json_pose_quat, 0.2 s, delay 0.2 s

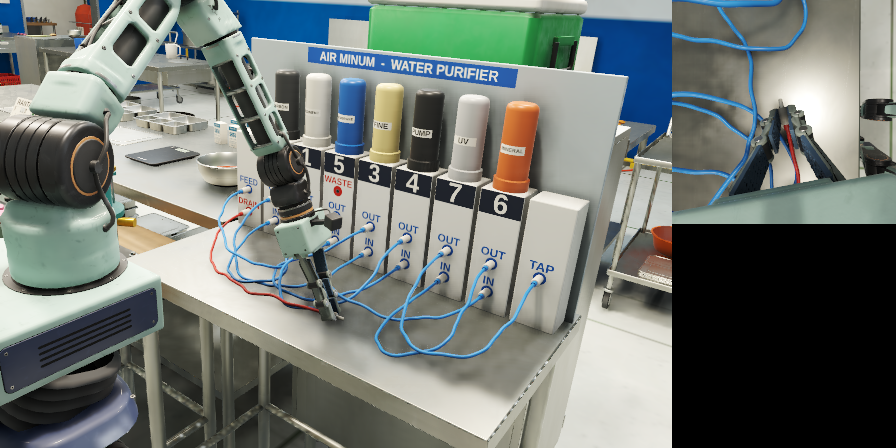R 459 -114 24, 9 -36 -93, -97 -24 0, 13. Base. Camera -316 -682 563, 76 55 -36, 60 -80 5
{"arm": {"position": [0.459, -0.114, 0.024], "rotation": [0.118, 0.772, -0.606, 0.150], "gripper": 0.013}, "base": [0.000, 0.000, 0.000]}

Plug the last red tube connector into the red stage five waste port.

{"arm": {"position": [0.443, -0.100, 0.090], "rotation": [0.100, 0.834, -0.517, 0.167], "gripper": 0.000}, "base": [0.000, 0.000, -0.001]}
